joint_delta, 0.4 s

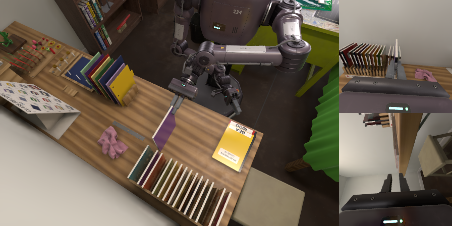R joints 10 9 -81 90 42 -2 -77, 402 198 15, 78 62 0, 0 0 -100, 20. L joints 103 11 -99 95 -55 -62 -27, 643 -68 286, 97 -11 -21, -11 -99 0, 6. Torso joints 623. Base. Camera 929 99 950, -37 -23 -90, -40 92 -8

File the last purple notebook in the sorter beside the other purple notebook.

L520476447429598547447494 B500500500
